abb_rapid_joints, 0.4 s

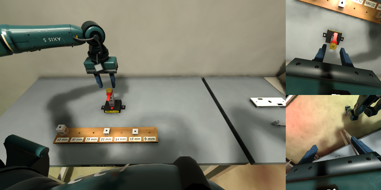R joints 125 -3 62 118 46 95 54, 134 -480 361, 0 0 -100, 0 100 0, 110. L joints 108 59 -109 104 -82 84 -119, 452 296 160, 1 -1 -100, -31 95 -1, 44. Torso joints 419. Base. Head 18 44. Camera 107 25 500, 68 22 -70, 30 -95 0
T_ROB_R: MoveAbsJ [125.2,-2.8,62.4,118.3,45.5,94.7,53.7], vmax, fine, tool0;
T_ROB_R: g_MoveTo 110.0;
T_ROB_L: MoveAbsJ [108.1,59.3,-108.7,104.1,-82.0,84.3,-118.7], vmax, fine, tool0;
T_ROB_L: g_MoveTo 44.3;
Set_torso [418.7];
Set_base [0.0,0.0,0.0];
Set_head [17.6,44.4];

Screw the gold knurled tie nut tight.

T_ROB_R: MoveAbsJ [125.1,-2.8,62.5,118.4,45.6,94.7,53.7], vmax, fine, tool0;
T_ROB_L: MoveAbsJ [114.6,61.0,-106.3,108.5,-77.3,91.0,-115.7], vmax, fine, tool0;
Set_head [17.4,44.4];
